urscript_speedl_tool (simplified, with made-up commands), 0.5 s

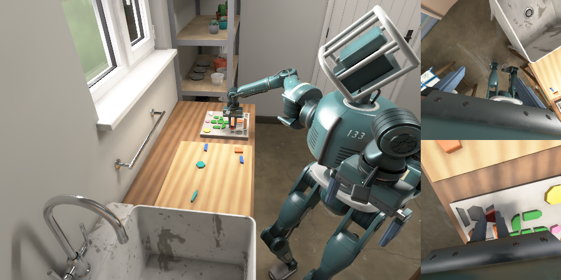R 110 816 1282, 0 100 1, -99 0 16, 20. L 285 436 330, 0 100 0, -51 0 86, 110. Base. Camera 887, -2 58 81, 100 3 0

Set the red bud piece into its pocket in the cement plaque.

right: speedl(in_tool([-0.002, -0.001, 0.009, 0.00, 0.00, 0.00]), a=5)
right: rq_move(255)
left: speedl(in_tool([0.000, 0.000, 0.000, 0.00, 0.00, 0.00]), a=5)
left: rq_move(0)
set_base([0.000, 0.000, 0.000])
